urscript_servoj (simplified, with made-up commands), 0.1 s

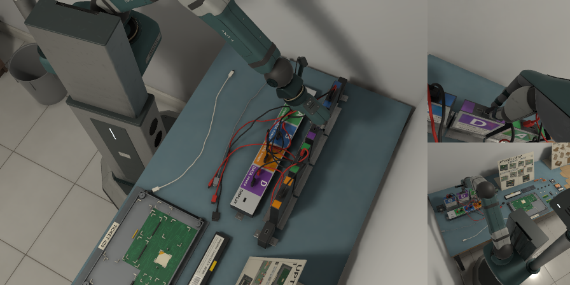R joints 99 41 92 10 18, -15 -651 184, 18 -6 -98, -39 -92 -2, 0, tips 10 35 126, 17 52 126, 7 44 65. Torso joints 686. Base. Camera -722 -698 1431, 39 22 -89, 35 -93 -7
servoj([1.7241, 0.7124, 1.6067, 0.1700, 0.3146])
rq_move(255)
set_thumb([0.010, 0.035, 0.126])
set_index([0.017, 0.052, 0.126])
set_middle([0.007, 0.044, 0.065])
set_torso([0.686])
set_base([0.000, 0.000, 0.0000])

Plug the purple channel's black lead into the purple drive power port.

servoj([1.7300, 0.7158, 1.5898, 0.2264, 0.4538])
set_thumb([0.016, 0.049, 0.122])
set_index([0.018, 0.043, 0.123])
set_base([0.000, 0.000, -0.0001])
